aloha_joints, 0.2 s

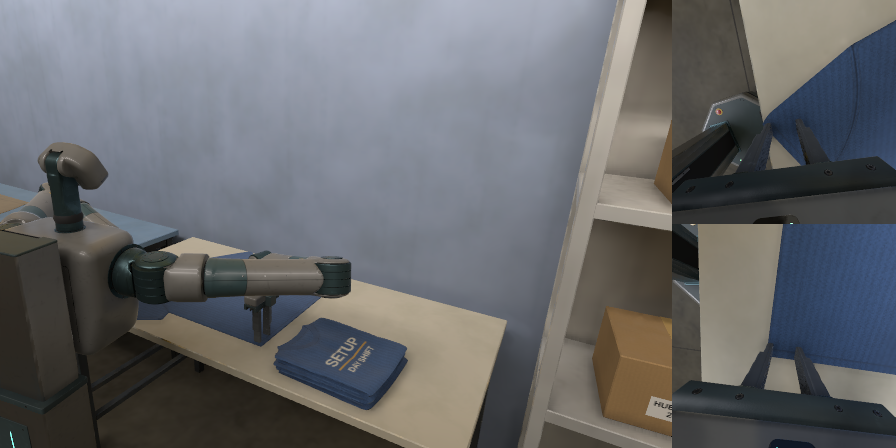R joints 92 69 -109 133 -101 77 -16, 421 -342 825, -1 0 -100, 99 -15 -1, 40. L joints 95 40 -115 142 -105 74 4, 377 174 824, 0 0 -100, 99 -15 0, 44. Torso joints 652. Base. Camera -742 -955 1664, 90 29 -32, 32 -95 5
[1.665, 0.704, -2.006, 2.480, -1.826, 1.286, 0.077, 0.34, 1.614, 1.196, -1.903, 2.328, -1.761, 1.351, -0.274, 0.31, 0.652, 0.000, 0.000, 0.000]

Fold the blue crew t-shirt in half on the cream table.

[1.660, 0.704, -2.008, 2.478, -1.832, 1.285, 0.078, 0.34, 1.609, 1.195, -1.905, 2.326, -1.767, 1.347, -0.273, 0.31, 0.652, 0.000, 0.000, 0.000]
